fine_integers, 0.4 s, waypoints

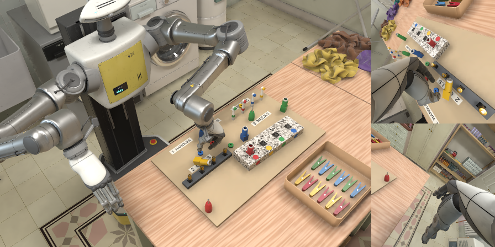R 567 -405 249, 0 0 -100, 100 -8 0, 104, tips 9 -10 133, 25 112 135, 7 113 135, -11 113 131. L 586 -8 96, -26 -29 -92, -27 -90 35, 18, tips 15 -27 134, 16 -75 135, 7 -48 81, -11 -43 72. Base. Camera 1128 -572 1076, -51 45 -73, 70 71 -6
56689,-40522,24872,-23110,-21253,-49,10370,876,-996,13307,2489,11225,13492,652,11269,13534,-1138,11309,13134,58569,-766,9617,27565,-4466,-3047,1797,1468,-2693,13409,1607,-7467,13506,695,-4752,8059,-1109,-4323,7169,0,0,0

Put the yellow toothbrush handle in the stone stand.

56673,-40518,24908,-23105,-21252,-54,10370,876,-993,13308,2491,11221,13493,655,11266,13535,-1140,11305,13136,57974,-1537,6661,26674,705,-2760,1804,1407,-2711,13406,1589,-7492,13504,689,-4745,8058,-1111,-4323,7178,1,-4,-5
